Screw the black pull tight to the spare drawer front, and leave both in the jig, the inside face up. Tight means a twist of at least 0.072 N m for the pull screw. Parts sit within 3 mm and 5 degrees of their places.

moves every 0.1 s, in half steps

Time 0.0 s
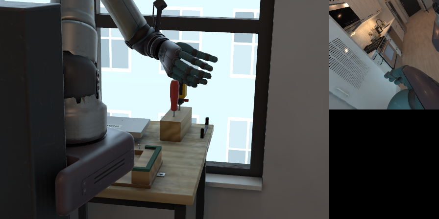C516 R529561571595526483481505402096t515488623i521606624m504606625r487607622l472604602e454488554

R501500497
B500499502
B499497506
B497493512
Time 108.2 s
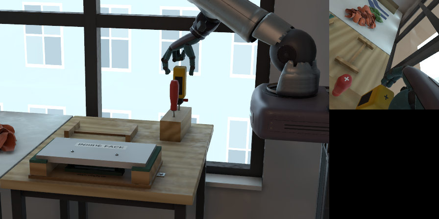C516 R514595713500600500403500523066t515506624i524587626m506587625r490541563l478540557e516513631

hold
Rr500500502l501500502
R502496498
R502476498
R502452498500500502500l500499501
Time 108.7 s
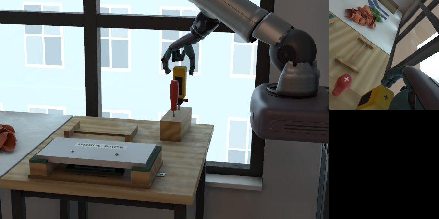C516 R514594713500600500403500523066t515506624i524587626m506587625r490540566l479540559e517513631

R498432498504500504500e508474481
R492424499509500507500e507470471
R479424496519500512500
R469424496528500517500
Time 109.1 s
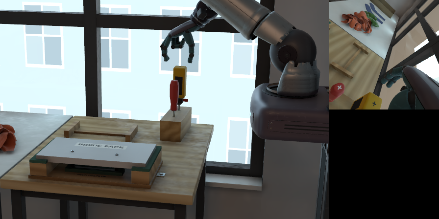C516 R512582713496600505403495523066t515506624i524587626m506587625r490540566l478539560e518508627

R463426494535500520500
R461430496537500522500
R466440498532500518500
R471452497528500515500
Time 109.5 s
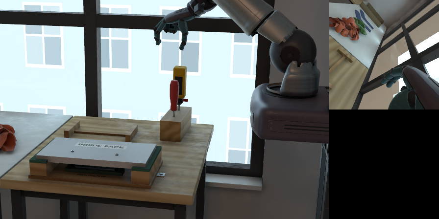C516 R505570713484595526404479520066t515506624i524587626m506587625r490540566l478539560e520501617

R484470498517500510500
hold
R500494500
hold
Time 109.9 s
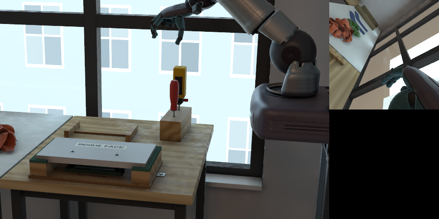C516 R503566713481592533405474518066t515506624i524587626m506587625r490540566l478539560e520499614

hold
hold
hold
hold
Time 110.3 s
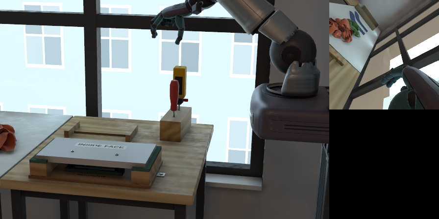C516 R502566713480592533405474518066t515506624i524587626m506587625r490540566l478539560e520499614

hold
hold
hold
hold
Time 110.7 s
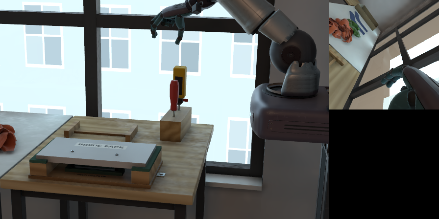C516 R502566713480592533405474518066t515506624i524587626m506587625r490540566l478539560e520499614

done
